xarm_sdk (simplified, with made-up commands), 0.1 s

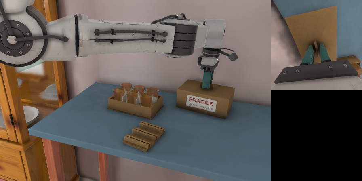R 946 -300 106, 0 0 -100, -100 8 0, 24. Base. Camera 8 -416 461, 83 40 -39, 43 -90 0
arm.set_servo_cartesian([946.3, -299.5, 106.1, -180.0, -0.1, -94.6])
arm.set_gripper_position(218)
base.move(0.0, 0.0, 0.0)

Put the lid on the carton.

arm.set_servo_cartesian([946.2, -299.8, 103.7, -179.9, -0.1, -94.6])
base.move(0.1, 0.0, 0.0)
